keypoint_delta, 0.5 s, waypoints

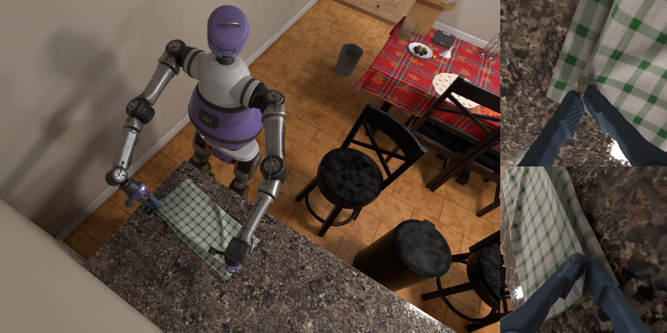R -278 1214 543, 71 64 -30, -67 74 -2, 1. L 46 1212 298, -8 100 -1, -1 1 100, 2. Camera 1249, 9 84 54, 99 -11 0

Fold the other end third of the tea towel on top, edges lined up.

R494507493496504498503498501 L499508487495502523500496455
